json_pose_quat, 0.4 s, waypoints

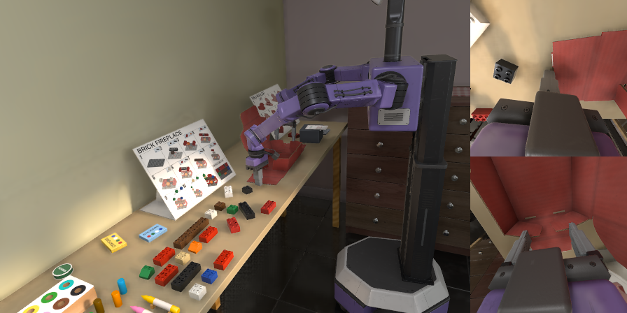R 517 -115 84, 3 0 -100, 99 -10 3, 79. L 557 274 12, 1 0 -100, -36 -93 -1, 0. Base. Camera 167 1484 624, 35 -87 -36, -94 -33 -10
{"right": {"position": [0.517, -0.115, 0.084], "rotation": [0.010, 0.743, 0.669, 0.012], "gripper": 0.079}, "left": {"position": [0.557, 0.274, 0.012], "rotation": [0.002, -0.983, 0.185, -0.003], "gripper": 0.000}, "base": [0.000, 0.000, 0.000]}

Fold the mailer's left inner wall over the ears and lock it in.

{"right": {"position": [0.519, -0.116, 0.070], "rotation": [-0.001, 0.742, 0.671, -0.003], "gripper": 0.080}, "left": {"position": [0.558, 0.271, 0.014], "rotation": [-0.012, -0.981, 0.182, -0.069]}}
